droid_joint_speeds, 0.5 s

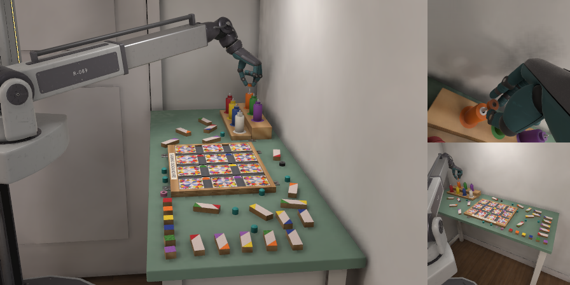R joints -52 97 318 -27 -71 49, 647 653 146, 0 0 -100, 99 10 0, 15, tips 15 32 122, 24 63 123, 6 60 123, -9 31 77, -18 32 69. Torso joints 550. Base. Camera 814 -1173 557, -16 93 -34, 99 17 0

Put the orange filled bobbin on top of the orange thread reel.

[0.00, -0.05, -0.005, -0.01, 0.04, 0.03, 0.87, 0.000, 0.000, 0.000, 0.000, 0.000, 0.000, 0.000, 0.000, 0.000, 0.000, 0.000, 0.000, 0.000, 0.000, 0.000, 0.000, 0.000, 0.000, 0.000]
